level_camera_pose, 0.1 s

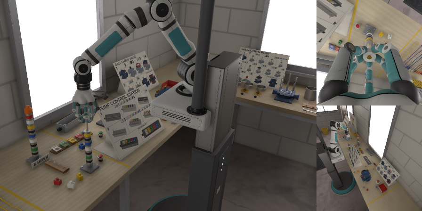R -305 680 1248, 0 100 0, -88 0 -48, 24, tips 0 -21 146, 21 -7 146, 12 16 146, -10 14 146, -18 -6 146. Base. Camera 1744, 2 43 90, 100 -4 0
R424670562500600500412500452024t500500500i500500500m500500500r500500500l500500500 B500500500

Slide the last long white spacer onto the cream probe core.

R424679562500600500412500452009t500517490i476504486m488481488r513486489l523502487
